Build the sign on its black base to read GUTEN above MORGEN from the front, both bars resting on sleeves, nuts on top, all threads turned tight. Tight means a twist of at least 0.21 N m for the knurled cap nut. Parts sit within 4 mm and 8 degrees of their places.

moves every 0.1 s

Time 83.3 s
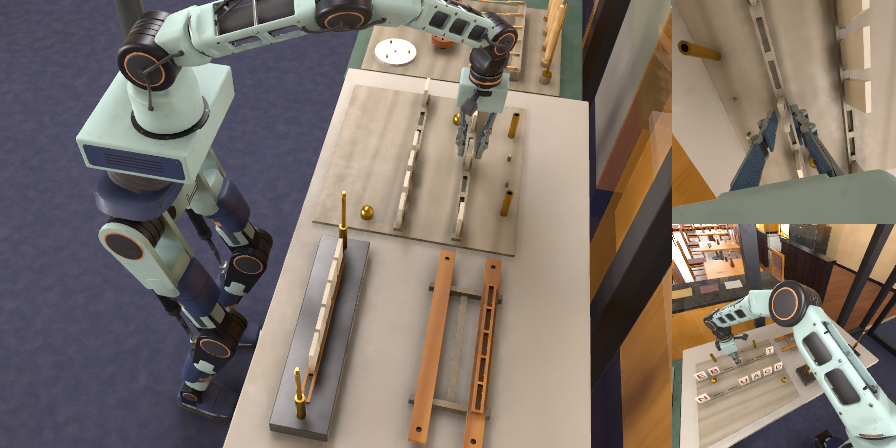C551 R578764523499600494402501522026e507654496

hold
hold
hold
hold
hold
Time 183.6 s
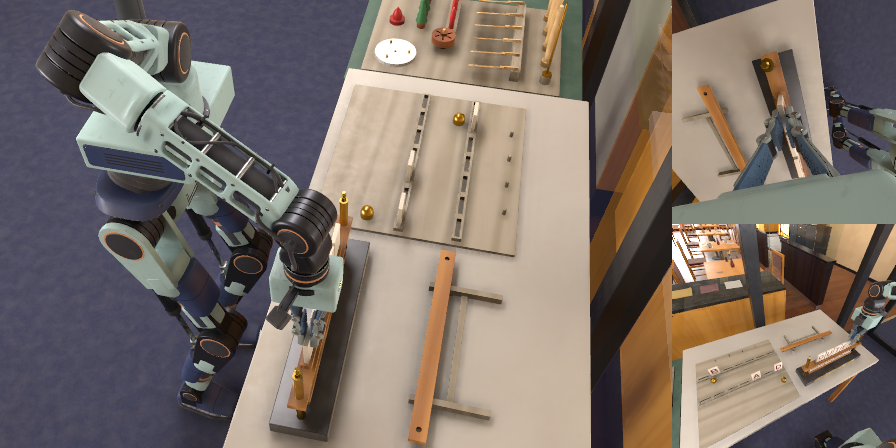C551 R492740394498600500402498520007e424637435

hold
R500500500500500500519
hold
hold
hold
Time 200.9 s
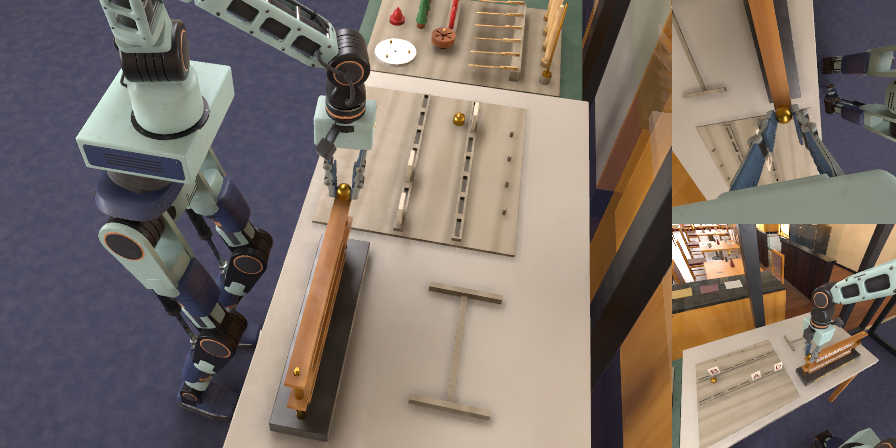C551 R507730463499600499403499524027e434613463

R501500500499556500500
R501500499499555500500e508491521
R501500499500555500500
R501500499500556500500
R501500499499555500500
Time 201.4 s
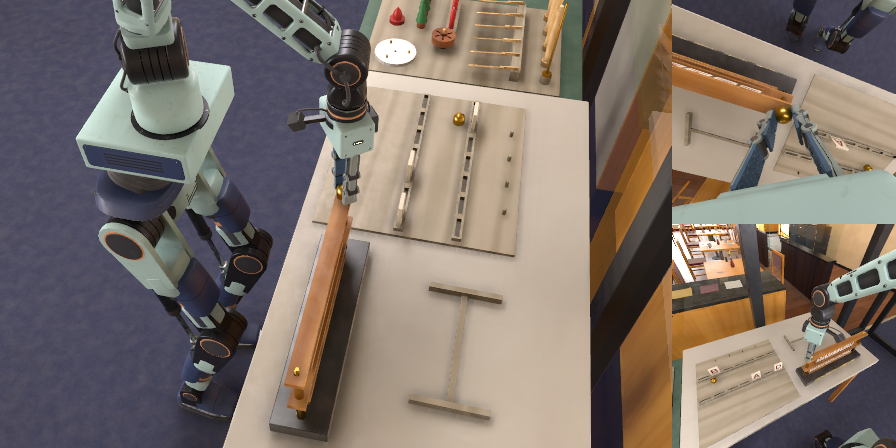C551 R508729463499600499472501596027e439607474

R501500499499555500500
R501500499499555499500e504497512
R500500498499556499500
R500500498500556499500
R500500498500556500500
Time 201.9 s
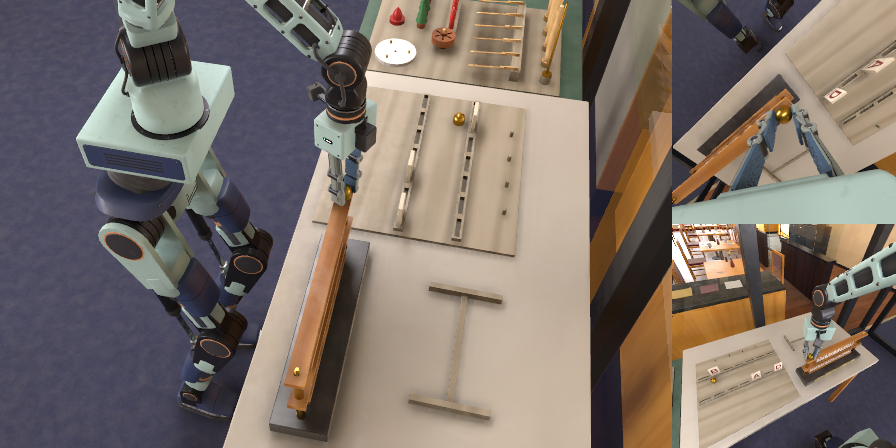C551 R507729463499600499569501572027e442605481

R500500499499556500500
R499500499499555499500
R499500499499556499500e501498506
R499500499500556500500
R499500499500555499500
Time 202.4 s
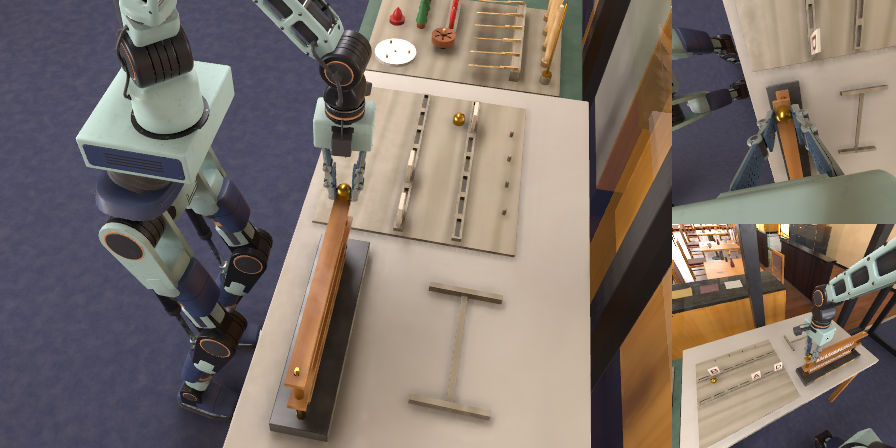C551 R507729462499600499597500477027e444604486

R499500500500556499500
R499500500500555500500
R499500500500552500500
R500500500499533500500
R500500499499513500500
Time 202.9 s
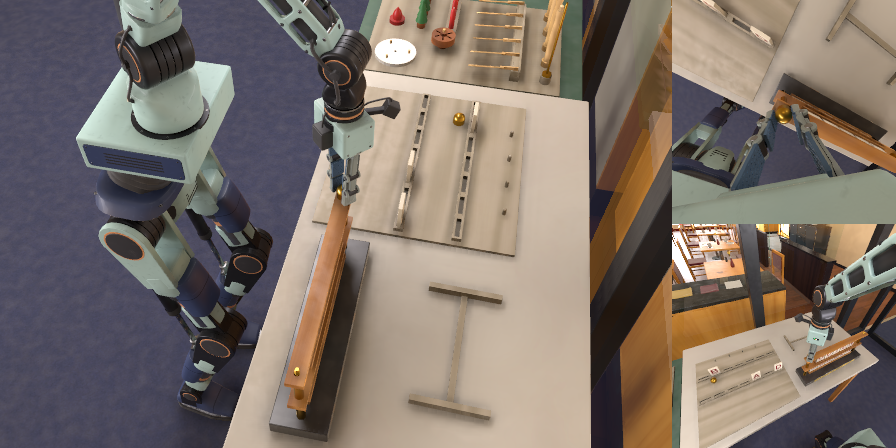C551 R507729463499600498551499414027e445604489

hold
hold
R500500499500500500511
hold
hold
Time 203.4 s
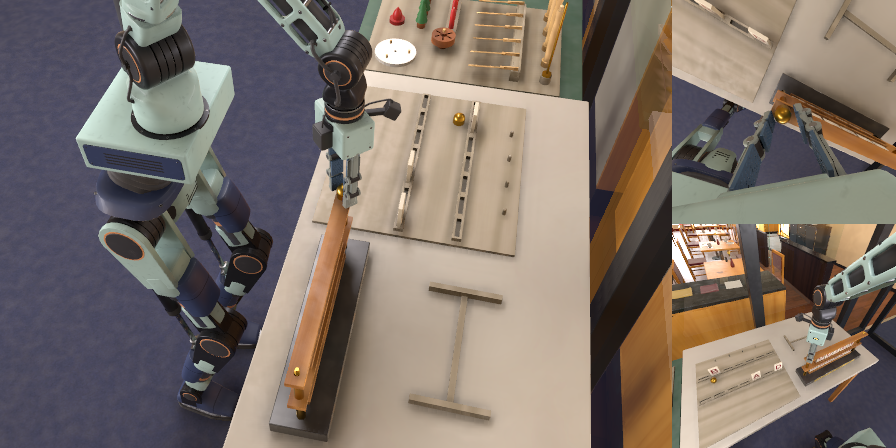C551 R507729462499600498549499413038e445604489

hold
R500500500500496500500
R500500500500476500500
R501499500500455500500e496501494
R501499500500446500500
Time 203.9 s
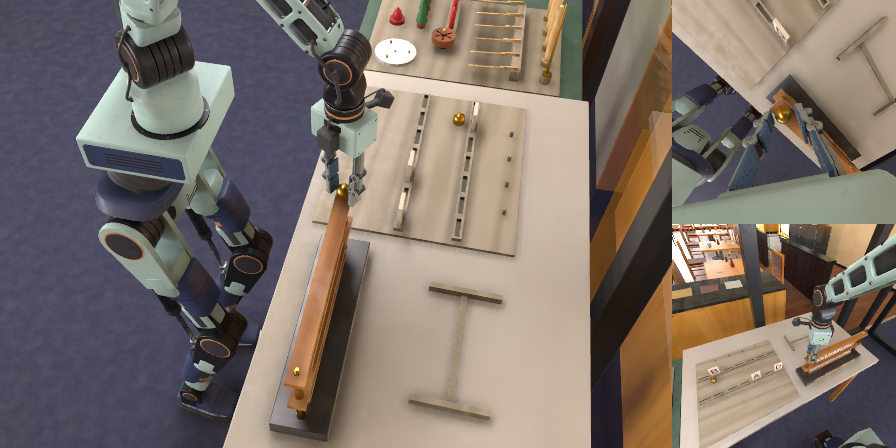C551 R507729462500600498582499443038e444604488

R501500499500445500500
R501501500500444500500
R501500501500444501500
R501500501500445501500
R501500500500444500500e496502488
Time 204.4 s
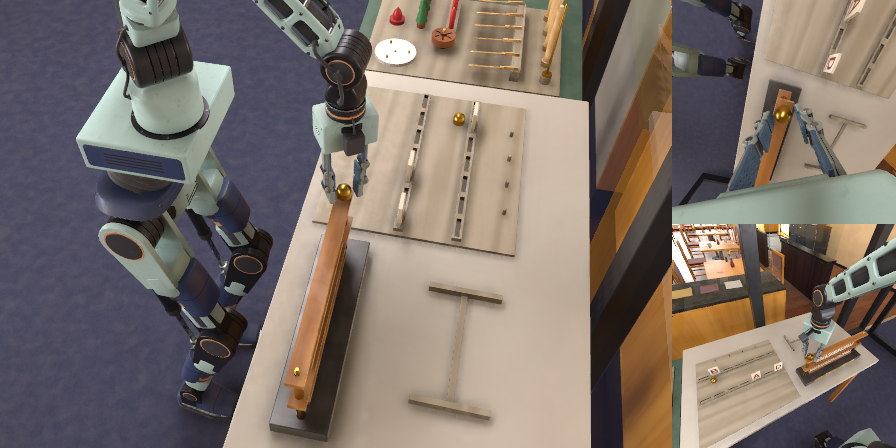C551 R507729462499600498595501533038e443604485

R501500500501444500500
R501500500501444501500
R501500501500445500500
R500500501500445500500
R499500501500445500500
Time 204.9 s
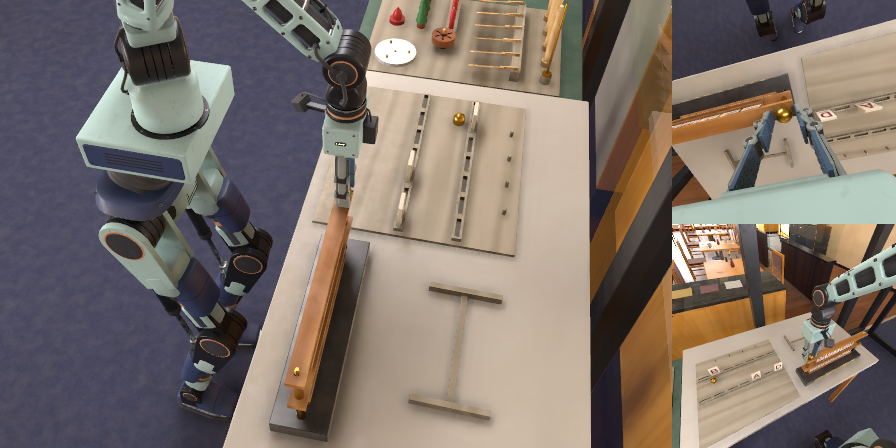C551 R508729463499600499509501600038e441606479

R500500501500444500500e494505485
R500500501500445501500
R499500501500444500500
R499501501500445500500
R499500501500445500500e492510478
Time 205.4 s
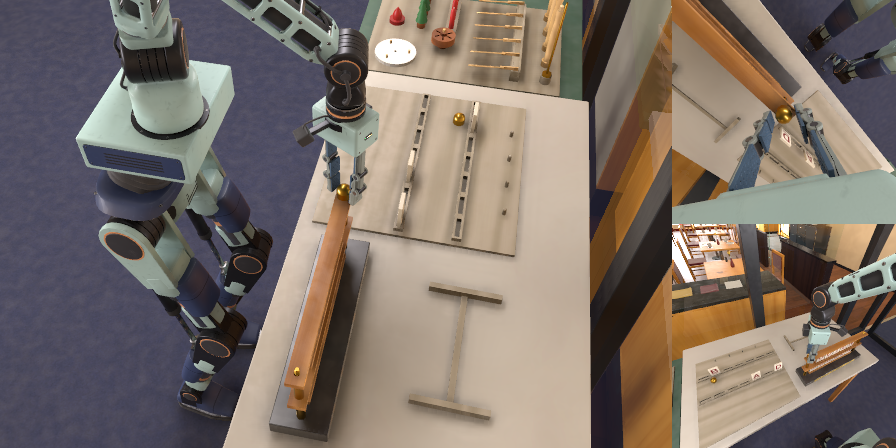C551 R507729463499600498418500557038e437608471

R500500501500445500500
R499500500500445500500
R499501500500444501500
R499501499500445501500e491518471
R499500499500444500500
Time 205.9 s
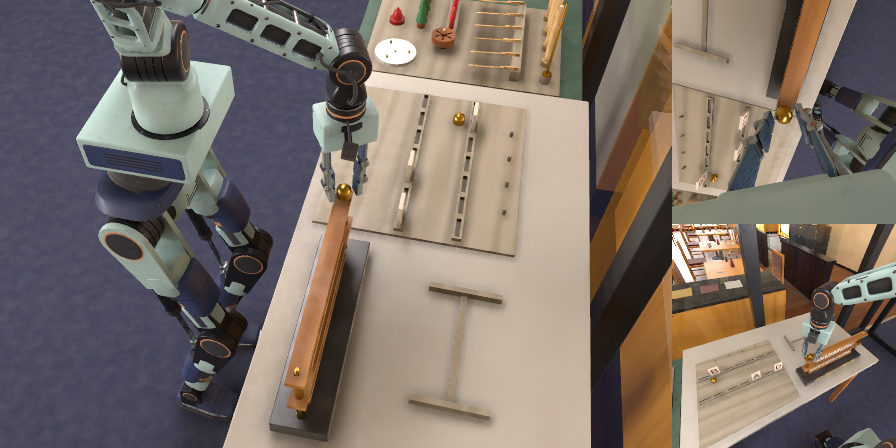C551 R507730463498600498409498458038e432616457

R498500500500445500500
R499500500500445500500
R500501499500449500500
R500500499500467500500
R500500500
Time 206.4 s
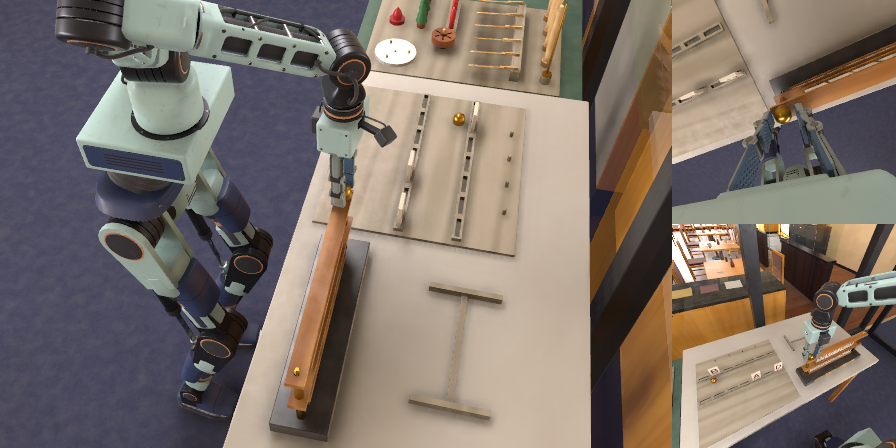C551 R507730463499600498468498405038e428626445

hold
hold
R500500500500500500462
hold
hold
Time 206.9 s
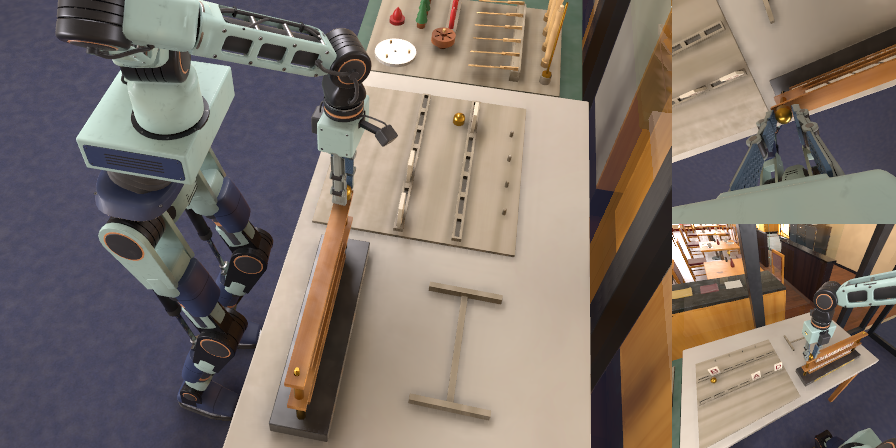C551 R507730463499600498468497405028e428626445

hold
hold
hold
R500500500500504500500
R500500500500524501500
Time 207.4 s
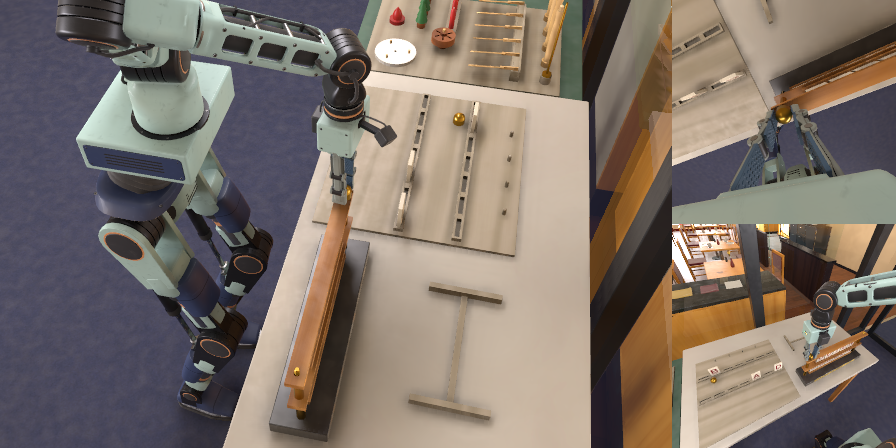C551 R507730463499600498462497408027e429626445

R500501501501544501500e506484517
R500501501500554500500
R500501501500556500500
R501501501500555500500
R501501501500556501500
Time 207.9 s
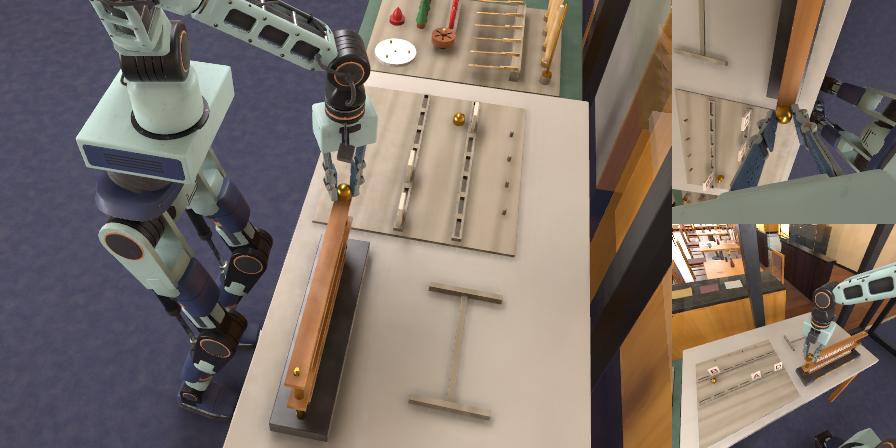C551 R507730463499600499401499483027e432616458

R501501500499556501500e510485525
R501501500499555501500
R501501500499555500500
R501501500500555500500
R501500500500556500500e508493519
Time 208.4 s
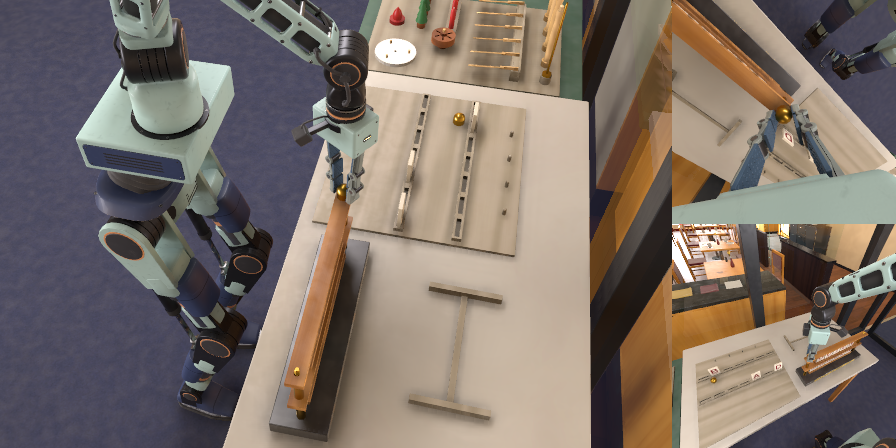C551 R507730463499600499429500570027e437609471

R501500499500555501500
R501500499500556501500
R501500499499556500500
R500500499499556500500e505496512
R500500499500555500500
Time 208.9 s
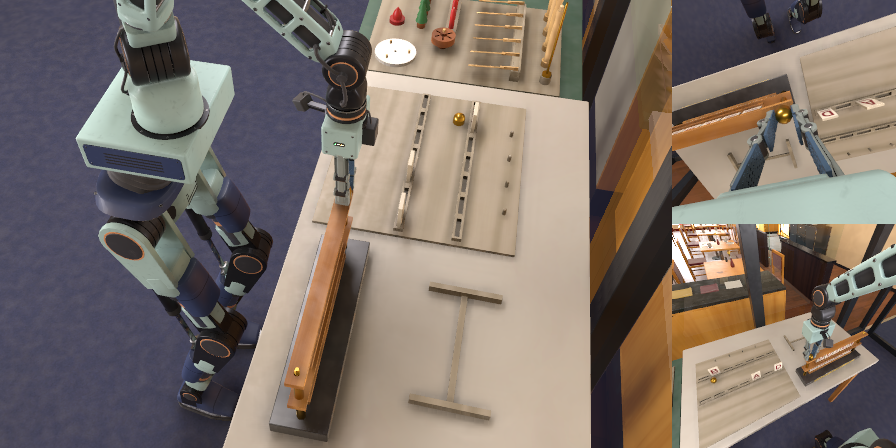C551 R507729463499600499534501594027e441606479

R500500499500556500500
R500500499499557500500
R500500499500556500500
R500500499500556500500
R499500499499556500500e502499506
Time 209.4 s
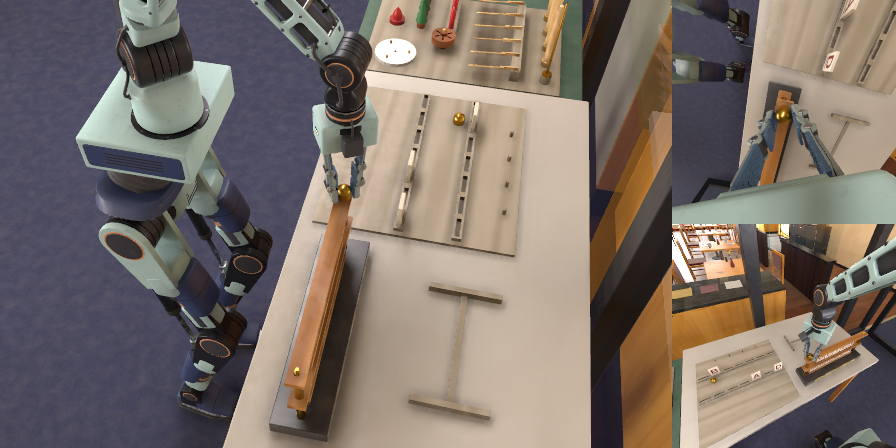C551 R507729463500600500599501517027e444604485

R499500499499556500500
R499500499500555500500
R499500500500555500500
R499500500499556500500
R499500500500551501500
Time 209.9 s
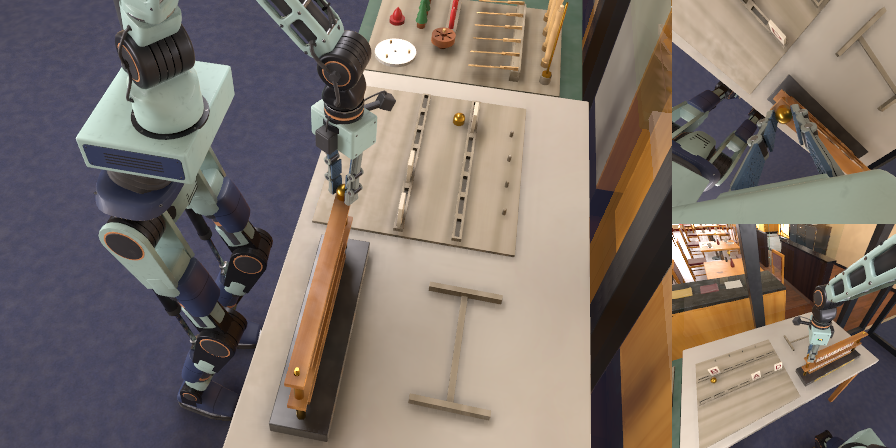C551 R507729463500600499572499430027e445604489

R499500500500532500500
hold
hold
hold
R500500499500500500511
hold
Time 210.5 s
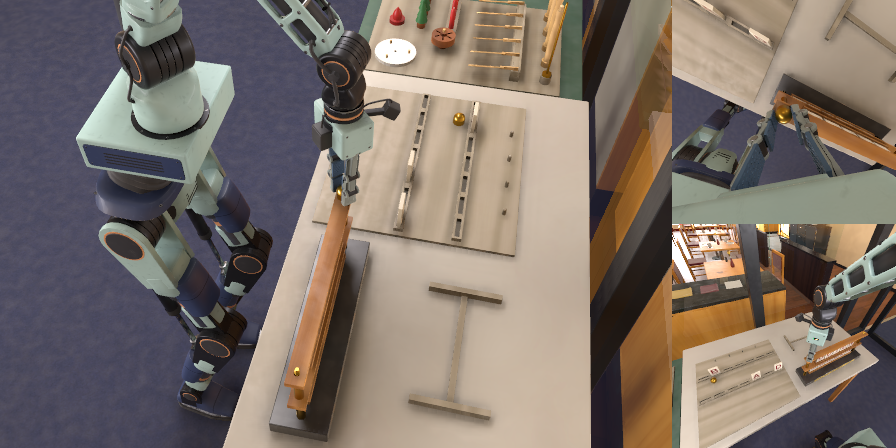C551 R507729463500600499549499413028e445604490

R500500500
hold
R500500501500488500500
R501500500500466500500e497502494
R501500499500450500500
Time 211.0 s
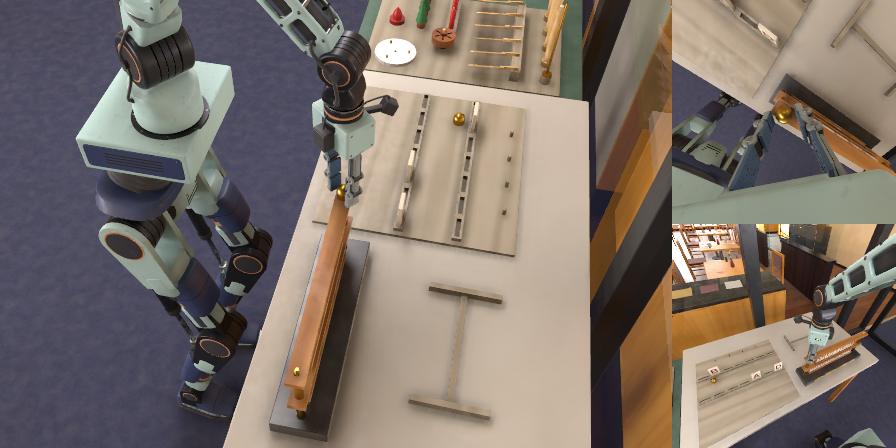C551 R507729463500600499568499426038e445604489

R501500498500444500500
R501500500500444500500
R501500500500445500500
R501500500500445500500
R501500500500444500500e497502489
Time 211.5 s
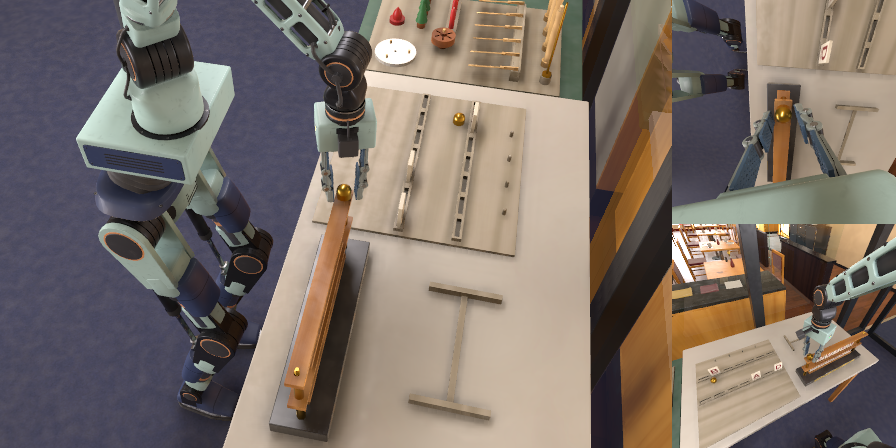C551 R507729462500600499598500522038e444605485

R501500500500445500500
R500500501500444500500
R500500501500444500500
R500500501500445500500
R501500501501445500500e495504485
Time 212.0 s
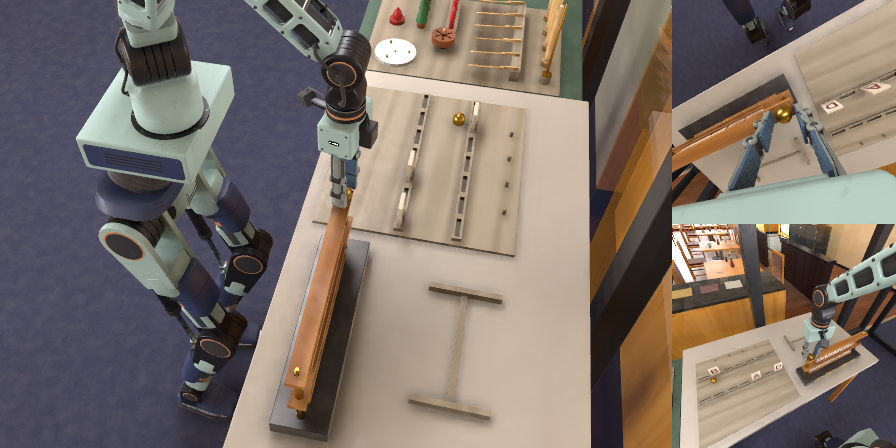C551 R508729463500600499531501595038e441605481

R500501501500444500500
R500500501500445500500
R500500502500444500500e494506483
R500500501500445500500
R498501500500445500500
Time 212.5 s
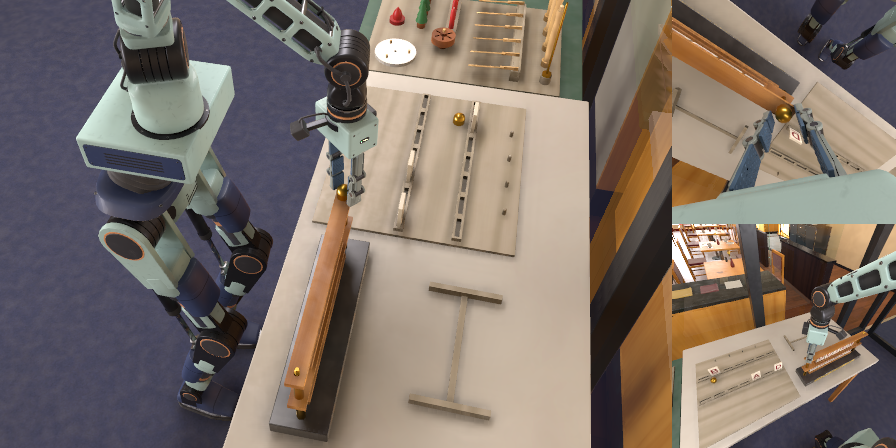C551 R507730463499600499433500574038e438608472

R499500500500444500500
R499500500500444500500e491512475
R499500500500445500500
R499500500500444500500
R499500500500445500500
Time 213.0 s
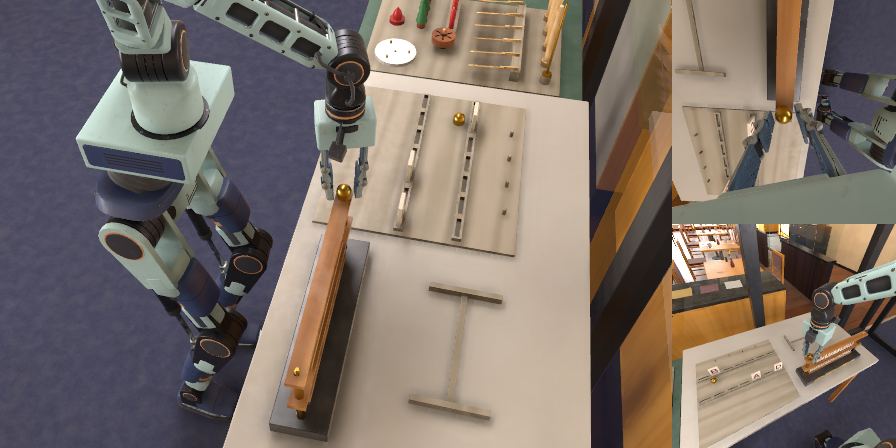C551 R507730463498600498402498479038e433614459

R499501500500445500500
R499501499500445500500e492523470
R499500499500445500500
R500500499500457500500
R500500500500480500500
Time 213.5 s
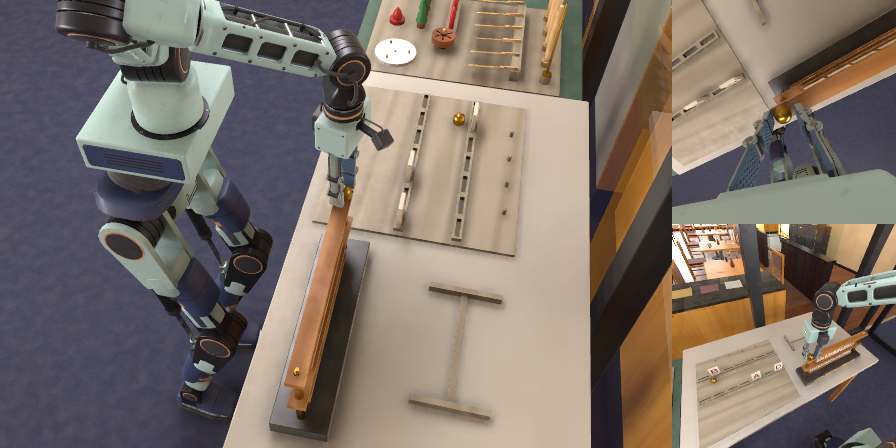C551 R506730463499600498462498407038e429625445

R500500501500495501500
hold
hold
R500500499500500500462
hold
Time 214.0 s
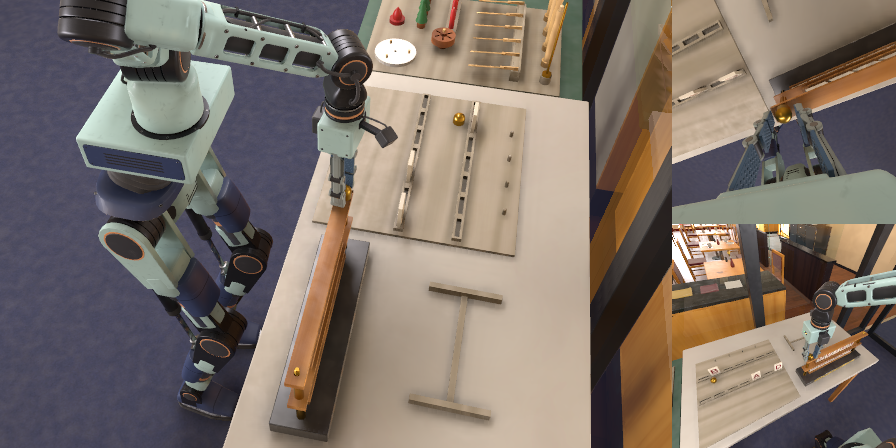C551 R506730463498600498467497406038e429626445

hold
hold
hold
hold
R500500500500513500500
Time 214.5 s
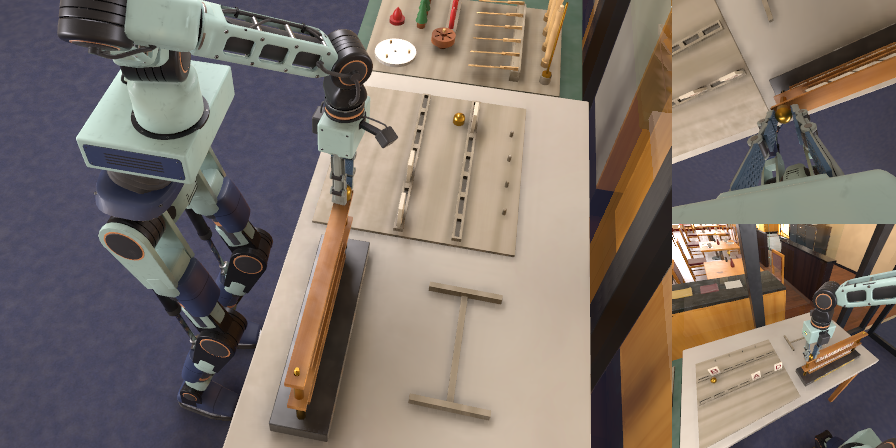C551 R507730463498600498467498406027e429626445

R501501500500535499500
R501501501500550499500
R501501500500554500500
R501501500500555500500
R501501500500556500500e509483526
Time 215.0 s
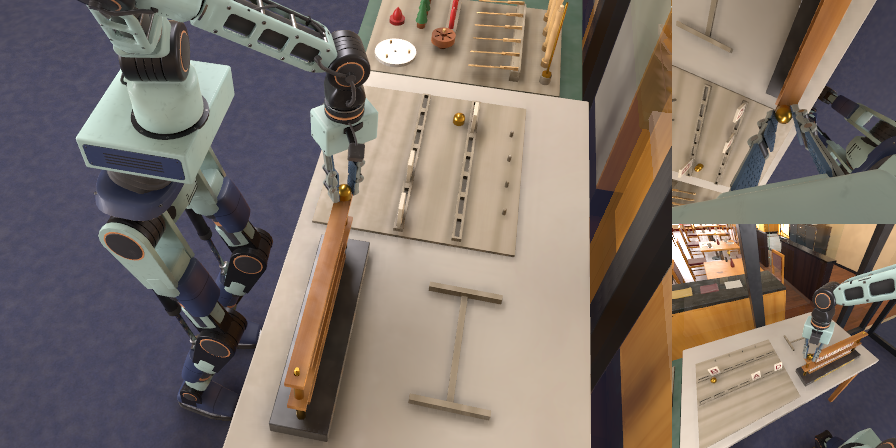C551 R507730463499600499407499463027e432616457

R501501500500557501500
R501501500500556501500
R501500500500555501500
R501500499499555500500e509490522
R501500499499555501500
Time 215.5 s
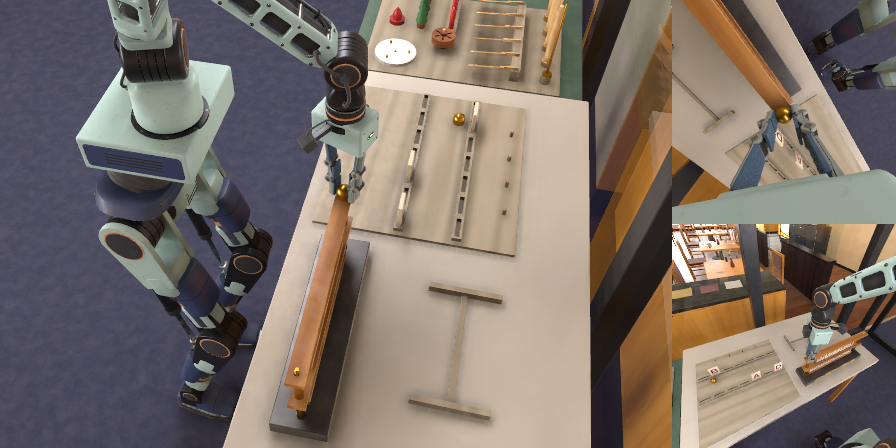C551 R507730463499600500422500562026e437609470

R501500499500556501500
R501500499500555500500
R501500499500555500500
R500500499500556500500e505497512
R500500499500555501500
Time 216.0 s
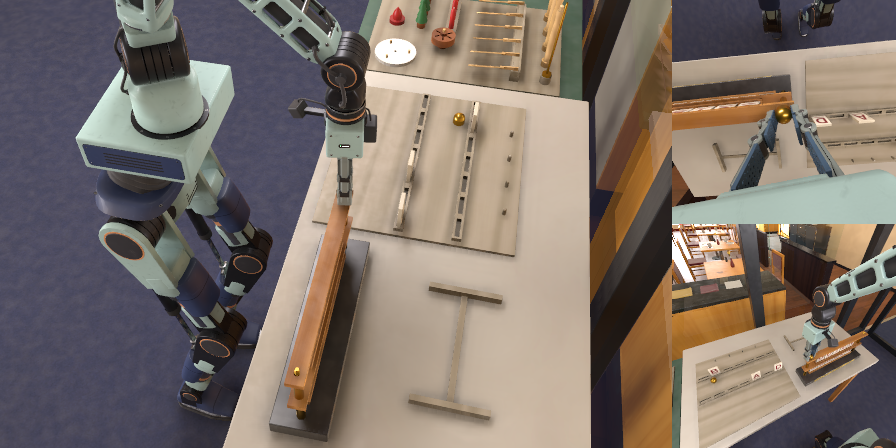C551 R508730463500600500515501599026e441606479

R500500499500555501500
R500500499500556500500
R500500499500555500500
R500500499500556500500e502499507
R499500499500555500500
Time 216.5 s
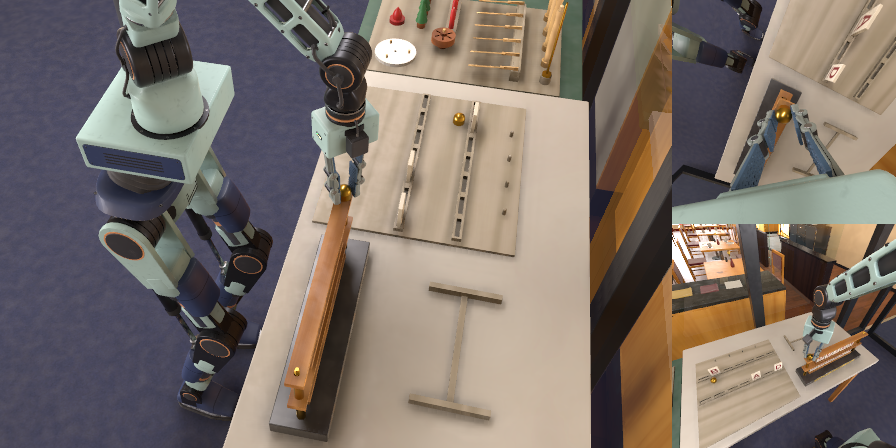C551 R507730462500600500593500538026e443605484

R499500499500556500500
R499500500500555500500
R499500500500556500500
R499500500500555501500
R500500500500556501500e502500503
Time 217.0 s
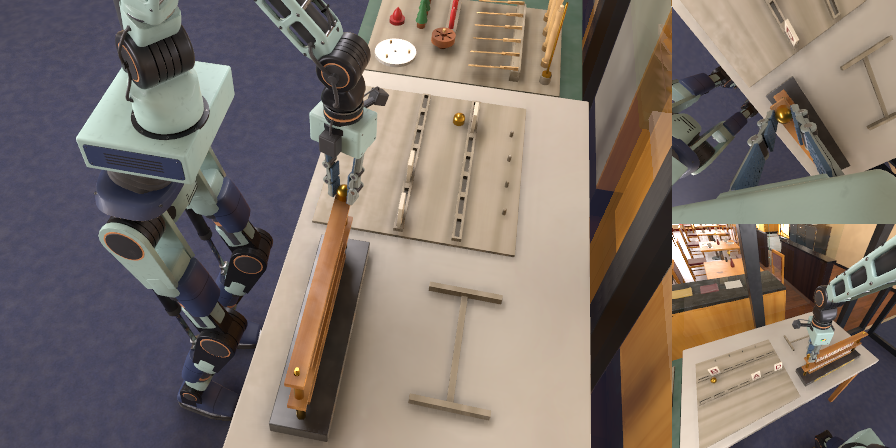C551 R507730463500600500579500439026e445604488

R500500500500543500500
R500500500500521500500
hold
hold
R500500500500500500512
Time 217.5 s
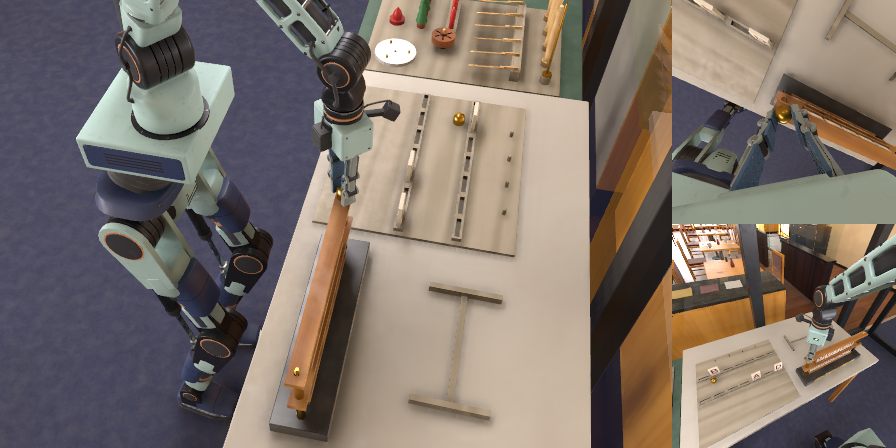C551 R507730463500600499549499413026e445604489

hold
R500500500
hold
R500500500500496500500
R500500500500477500500
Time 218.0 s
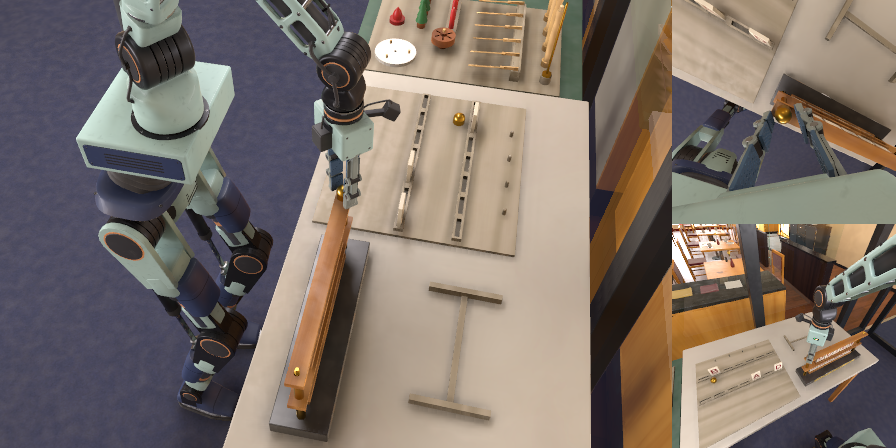C551 R507730463500600499551499414038e445604489

R501500499500456500500
R501500499500447500500
R501500499500445500500
R501500500500444500500
R501500500500444499500e496501490
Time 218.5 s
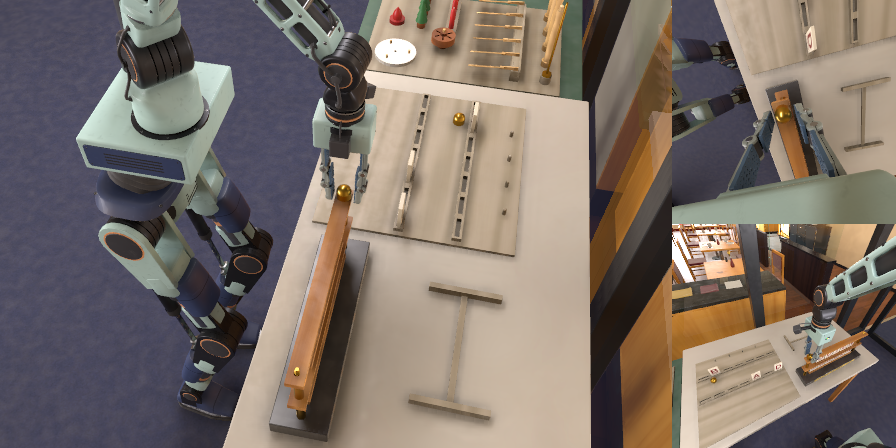C551 R507730462500600499600500490038e444604486

R500500500500444499500
R500500500500444500500
R501501501500444500500
R501501501500445500500
R500500501500445500500e495503489
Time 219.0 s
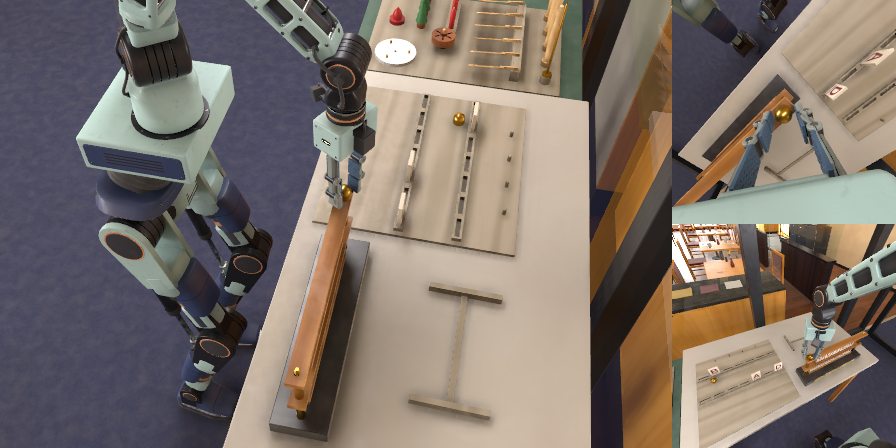C551 R508730462500600500566500575038e442605482

R501499501500445500500
R501500501500444500500
R500500501500444499500
R499500501500444499500e492505484
R499500501500444500500
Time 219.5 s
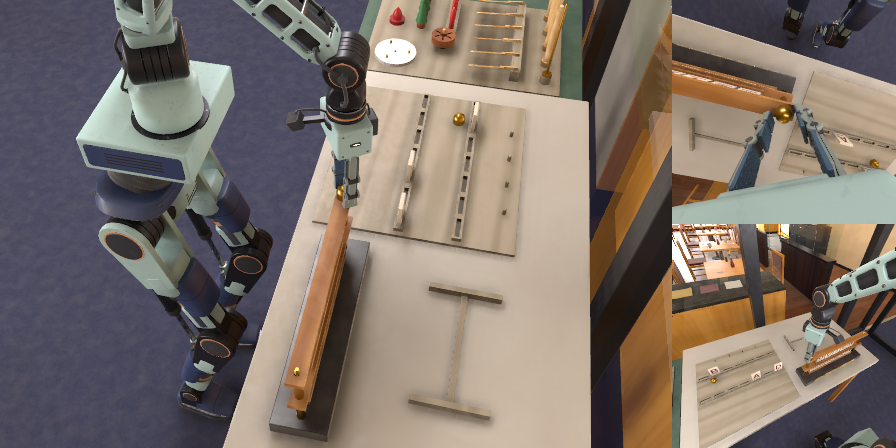C551 R508730463500600499469500595038e439607475

R500501501500445500500
R500501501500445500500
R499500501500445500500e491510478
R498500500500445500500
R499500500500444499500
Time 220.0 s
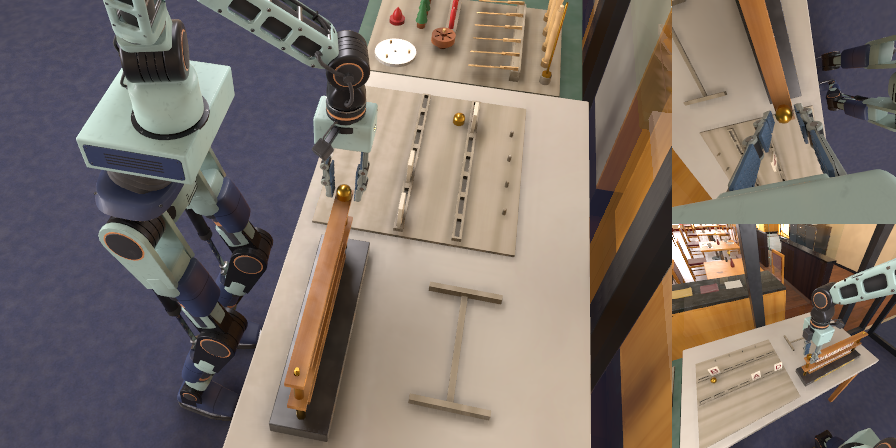C551 R507730463499600499402499521038e435612463

R499500500500445499500
R499500500500445500500e491519471
R499501499500444500500
R500501498500444500500
R500500499500449500500
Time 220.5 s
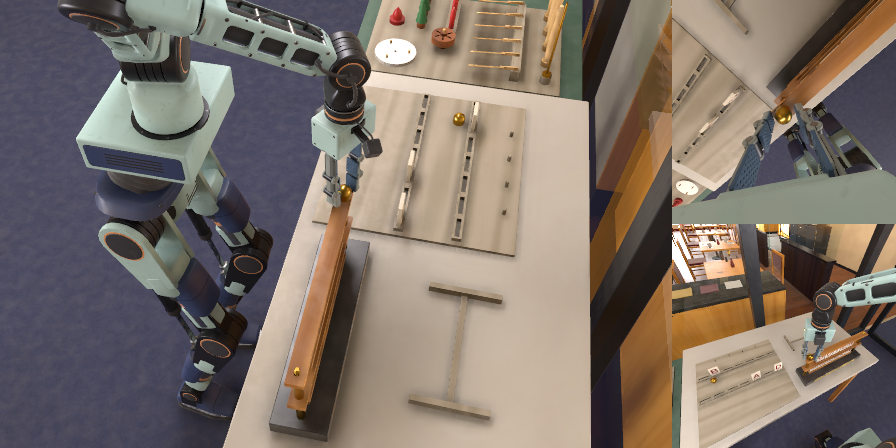C551 R507730463499600499433498426038e430622449

R500500500500468500500
R500500500500488500500
hold
hold
R500500500500501500462
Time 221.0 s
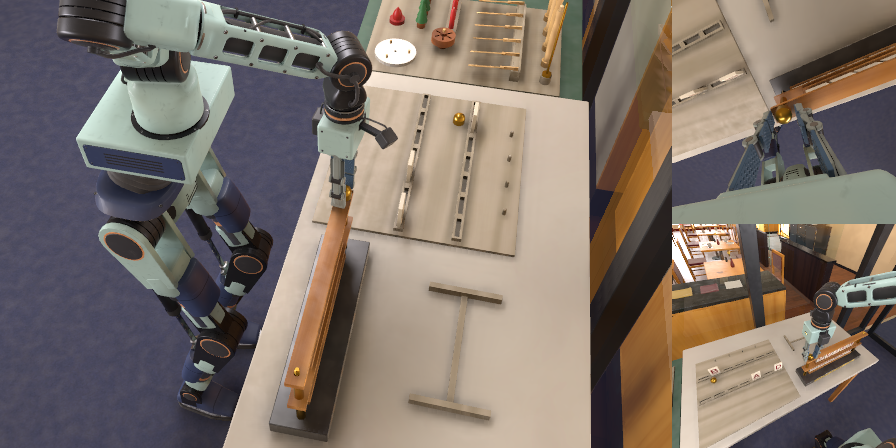C551 R507730463498600499467498406038e429626445

hold
hold
hold
hold
hold
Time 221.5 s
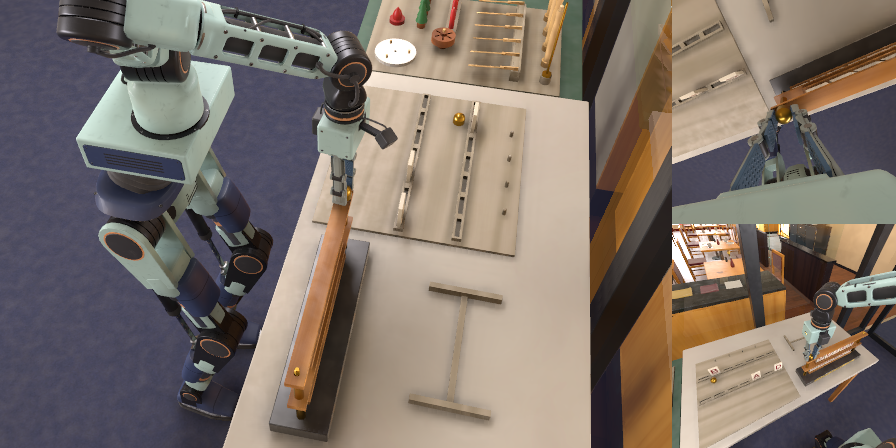C551 R507730463499600499467498406026e429626445

R500500500500504500500
R500500500500523500500
R500500501500544499500
R500500501500554500500
R501500501500556500500e508480526
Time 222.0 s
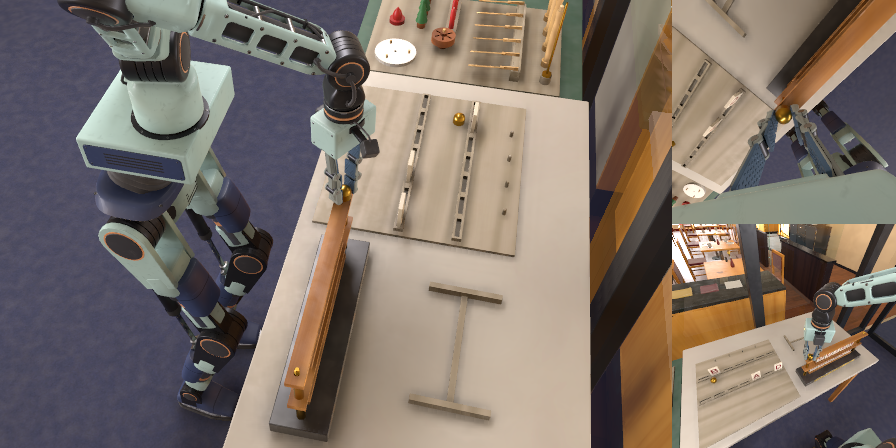C551 R507730463499600499423499437026e431619453

R501500501500556500500
R501500501500555500500
R501500500500555501500
R501500500500555501500
R501500500500555500500e509490522
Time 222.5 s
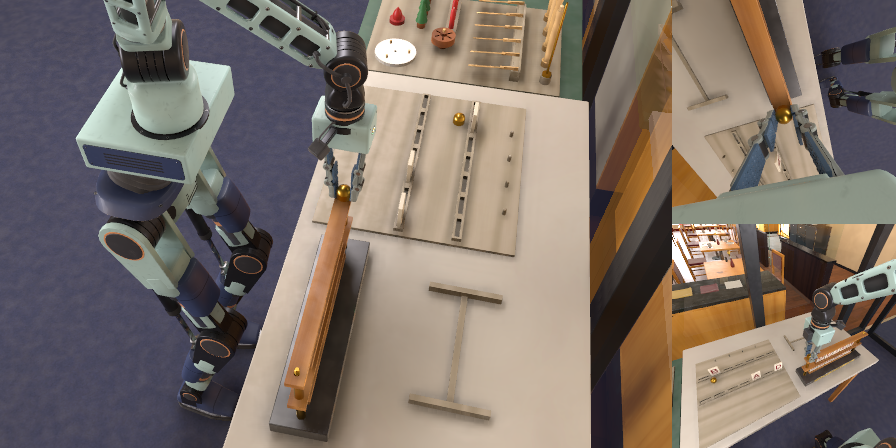C551 R507730463499600499407500536026e436610467

R501500500500555500500
R501500500500556500500
R501500499500555501500
R501500499500555501500e507496513
R501500499500555500500
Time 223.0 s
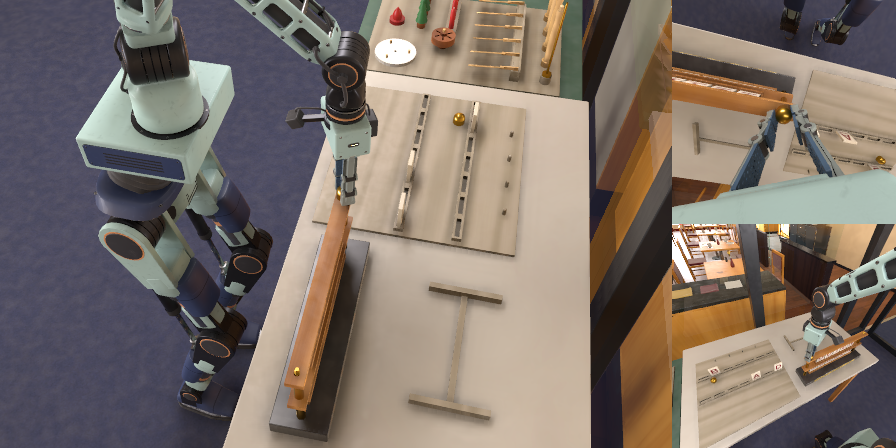C551 R507730463499600499474501597026e440606477

R501500499500555500500
R500500499500556500500
R500500499500555499500
R500500499500556499500e502498507
R500500499501556500500
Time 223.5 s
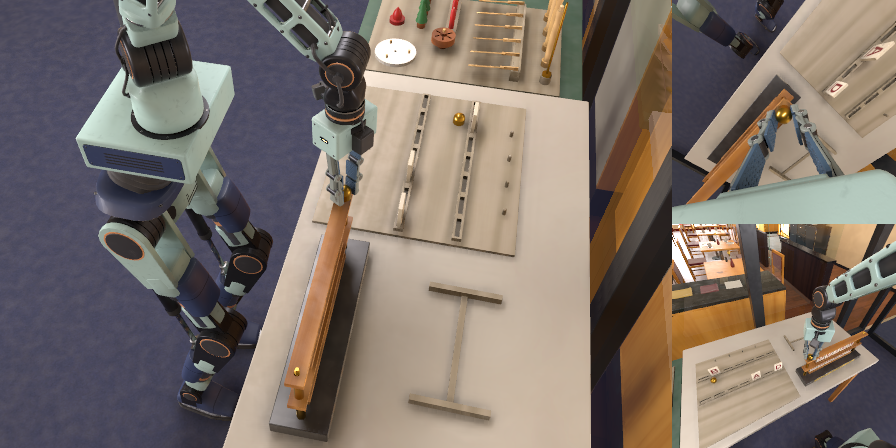C551 R507730463500600499570501571026e443605483

R500500499501555500500
R499500499500556500500
R499500499500556500500
R499500499500556500500
R499500500500556500500
